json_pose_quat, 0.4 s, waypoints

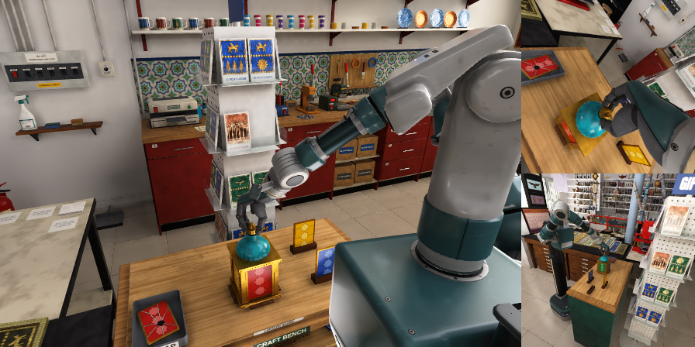R 482 182 1025, -1 1 -100, 75 66 0, 20, tips 14 29 124, 24 64 125, 6 64 126, -10 43 56, -22 42 51. Base. Camera -198 266 1482, 91 -15 -40, -17 -99 -2
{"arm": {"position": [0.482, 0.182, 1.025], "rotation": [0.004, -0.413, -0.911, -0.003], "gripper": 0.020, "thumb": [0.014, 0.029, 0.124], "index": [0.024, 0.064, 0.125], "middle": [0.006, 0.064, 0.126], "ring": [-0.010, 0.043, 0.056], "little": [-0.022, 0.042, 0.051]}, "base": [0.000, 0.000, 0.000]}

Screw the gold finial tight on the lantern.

{"arm": {"position": [0.482, 0.181, 1.026], "rotation": [0.000, -0.745, -0.667, -0.002], "gripper": 0.005, "thumb": [0.018, 0.048, 0.118], "index": [0.023, 0.054, 0.122], "middle": [0.006, 0.054, 0.121]}, "base": [0.000, 0.000, 0.001]}
